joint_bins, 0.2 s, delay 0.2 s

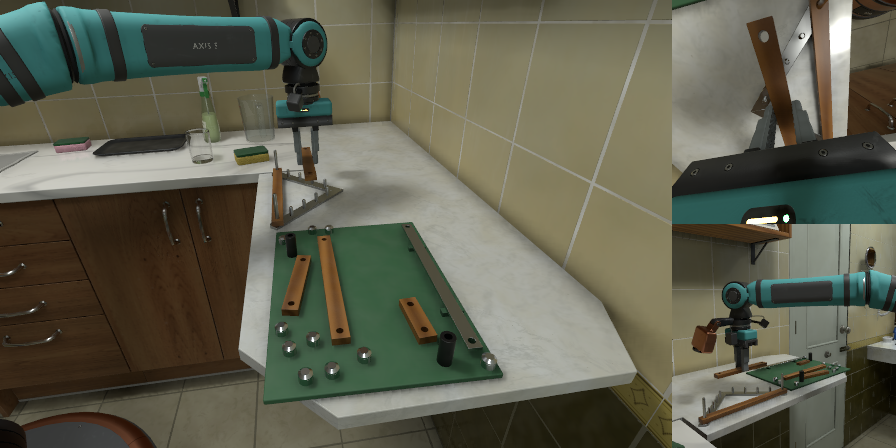R joints -9 11 82 0 88 -58, 758 104 1012, 0 -1 -100, -92 40 0, 22. Camera 424 -580 1270, 44 75 -49, 85 -52 -3

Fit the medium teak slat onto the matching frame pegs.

128 128 133 128 123 128 0
